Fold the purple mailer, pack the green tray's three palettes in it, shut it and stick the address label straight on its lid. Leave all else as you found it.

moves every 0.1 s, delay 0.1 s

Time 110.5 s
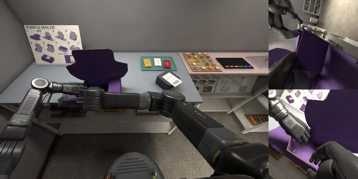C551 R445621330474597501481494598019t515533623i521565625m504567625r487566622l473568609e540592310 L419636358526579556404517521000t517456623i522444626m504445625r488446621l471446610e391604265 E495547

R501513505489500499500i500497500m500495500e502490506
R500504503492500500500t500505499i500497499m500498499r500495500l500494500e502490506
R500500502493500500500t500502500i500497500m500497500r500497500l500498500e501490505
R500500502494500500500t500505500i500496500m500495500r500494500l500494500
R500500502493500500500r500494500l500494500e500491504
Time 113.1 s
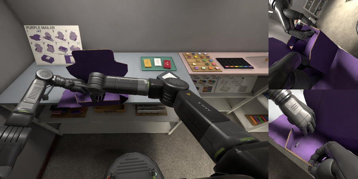C551 R444626332476591466480529594000t516543623i522557625m504559625r488556621l473555610e540577316 L419636358520593532402517513000t519457623i526445626m503446625r488447621l472447610e393598275 E495547

R500500505485500499500e493485503
R500501505485500499500e492490501
R500501505485500499500e490493500
R500501503488500499500e491495499
hold
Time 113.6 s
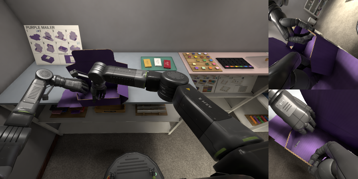C551 R444625335478583450480547586000t516543623i522557625m504559625r488556621l473555610e537572316 L419636358520593532402517513000t519457623i526445626m503446625r488447621l472447610e393598275 E495547

R501500500496500500500t502529485r500497499
hold
hold
R501500499 L499516495499504501500
L499516495502509501500
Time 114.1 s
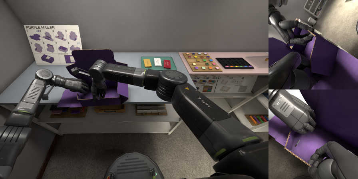C551 R444625335478581445480551584001t516542623i522557625m504559624r488556621l473555610e536572316 L419636358520593532402517513000t519457623i526445626m503446625r488447621l472447610e393598275 E495547

L499517495503511500500
L500517495504512500500
L500517495504512500500
L500517495505512501500
L500517495507509500500
